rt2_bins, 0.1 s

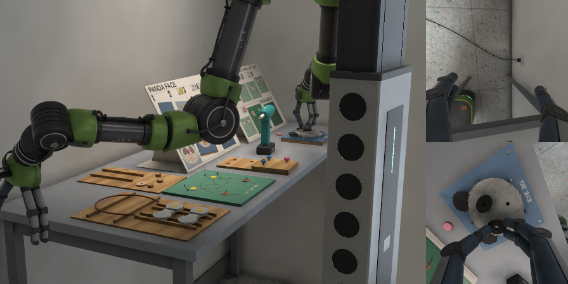R 361 -664 63, 0 0 -100, -95 31 0, 19, tips 0 -18 145, 12 18 147, -12 18 146. L 391 646 67, 12 12 -99, 99 -1 12, 126, tips 0 75 145, 12 -74 147, -12 -74 147. Base. Camera -563 1332 495, 55 -81 -23, -83 -56 0

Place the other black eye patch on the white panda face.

0 128 127 128 126 129 135 247 128 128 128 128 128 128 128 128 128 128 128 128 128 128 128 0 128 128 128 128 128 128 128 128 128 128 128 128
